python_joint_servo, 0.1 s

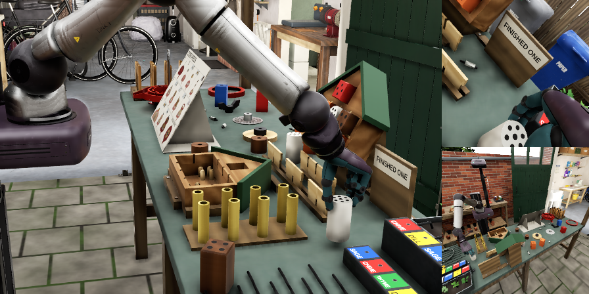R joints 37 58 14 75 35 27 -78, 652 -221 103, 0 0 -100, 96 29 0, 41, tips 15 18 124, 24 74 125, 7 74 125, -10 43 56, -22 42 51. Torso joints 784. Base. Camera 158 -1192 561, 23 92 -31, 97 -23 2
arm.servo_j([0.654, 1.020, 0.250, 1.303, 0.612, 0.465, -1.359])
arm.gripper.move(0.041)
arm.move_thumb(0.015, 0.018, 0.124)
arm.move_index(0.024, 0.074, 0.125)
arm.move_middle(0.007, 0.074, 0.125)
arm.move_ring(-0.010, 0.043, 0.056)
arm.move_little(-0.022, 0.042, 0.051)
torso.move(0.784)
base.move(0.000, 0.000, 0.000)

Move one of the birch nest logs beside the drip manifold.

arm.servo_j([0.658, 1.039, 0.255, 1.294, 0.611, 0.458, -1.368])
arm.gripper.move(0.026)
arm.move_thumb(0.016, 0.040, 0.119)
arm.move_index(0.023, 0.063, 0.123)
arm.move_middle(0.006, 0.063, 0.122)
